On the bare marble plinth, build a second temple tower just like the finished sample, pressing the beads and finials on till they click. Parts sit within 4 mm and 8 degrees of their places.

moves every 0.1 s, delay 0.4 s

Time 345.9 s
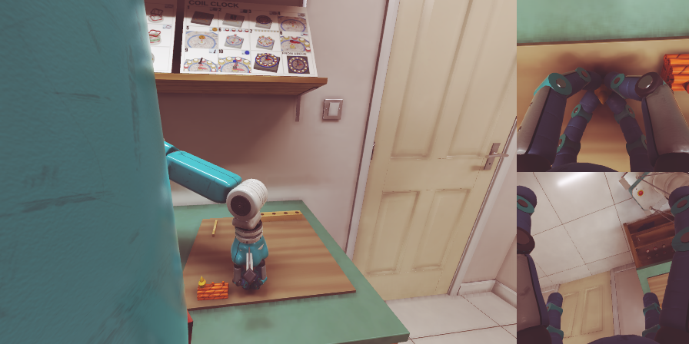C516 R591448166500600500450500586126t500427623i572500623m500572623r428500623e541415118 L495591330500600500434500425010t500511623i511500623m500488623r488500622e430511348 E560516

L482476496
L470479492
L463483490500499501500
L464487490
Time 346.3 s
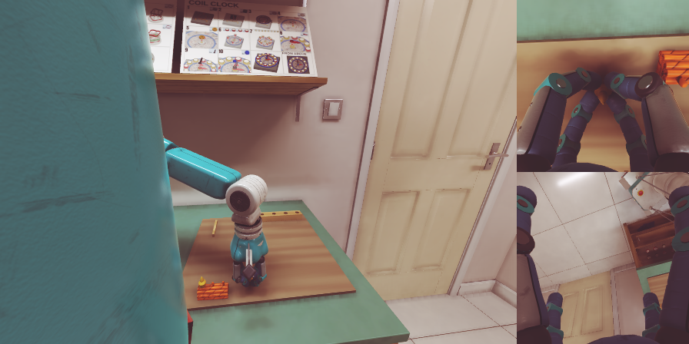C516 R591448166500600500450500586126t500427623i572500623m500572623r428500623e541415118 L494587329501600500434500425010t500511623i511500623m500488623r488500622e429507349 E560516

L472491493
L481494495
L490496498
hold
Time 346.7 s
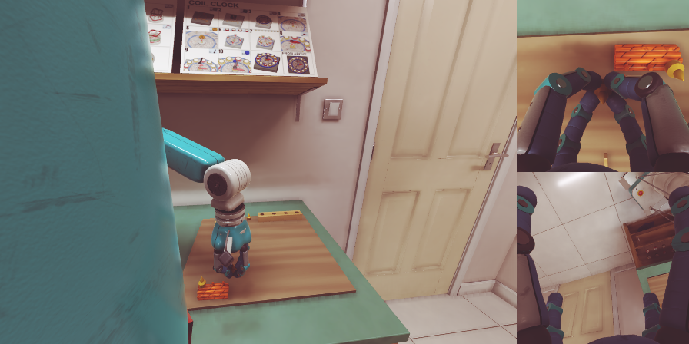C516 R591448166500600500450500586126t500427623i572500623m500572623r428500623e541415118 L482578326500600500434500425010t500511623i511500622m500488623r488500622e419493349 E560516

hold
hold
L500501500
L500503500
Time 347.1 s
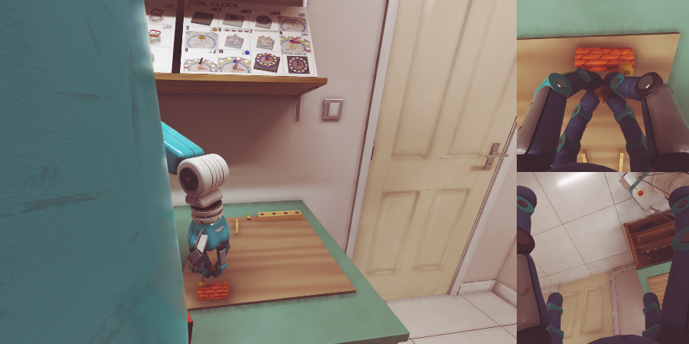C516 R591448166500600500450500586126t500427623i572500623m500572623r428500623e541415118 L475576325500600500434500425010t500511623i511500622m500488623r488500622e417488348 E560516

L499504499
L499505499
L499505499
L500505500
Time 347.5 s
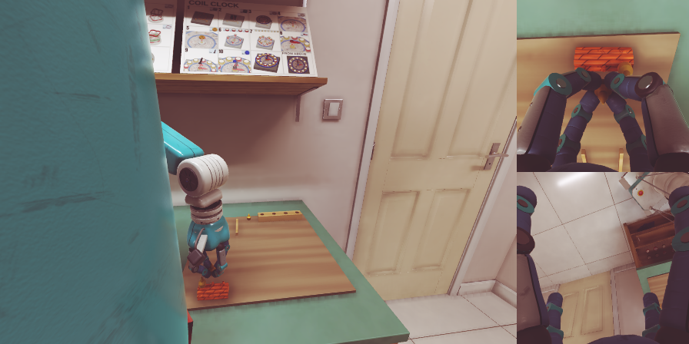C516 R591448166500600500450500586126t500427623i572500623m500572623r428500623e541415118 L475577325500600500434500425010t500511623i511500622m500488623r488500622e417488348 E560516

L500505500
L500505500
L499504500
L500504500
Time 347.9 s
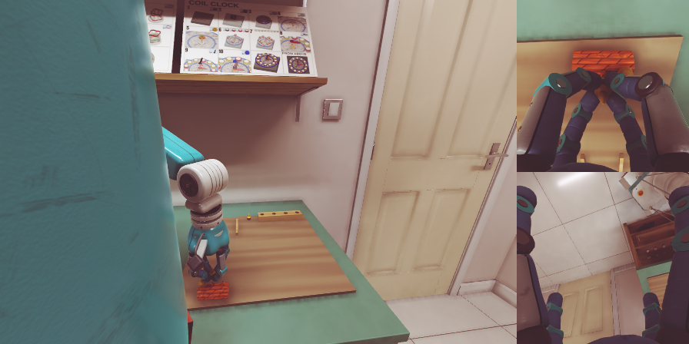C516 R591448166500600500450500586126t500427623i572500623m500572623r428500623e541415118 L475580324500600500434500425010t500511623i511500622m500488623r488500622e416491348 E560516

L500505499i485500492
L500505500
L499504500
hold
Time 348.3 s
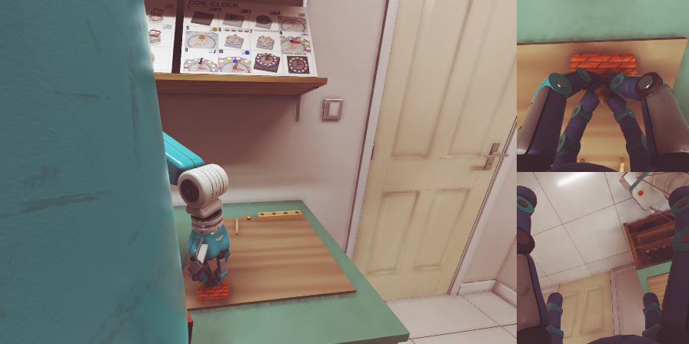C516 R591448166500600500450500586126t500427623i572500623m500572623r428500623e541415118 L475582324500600500434500425010t500511623i511500622m500488623r488500622e416493347 E560516

hold
L500498500t500489494i486500493m500515492r513500493
Lt500495498i494500497m500507497r506500497
Lt500501500i501500500m500499500r499500500
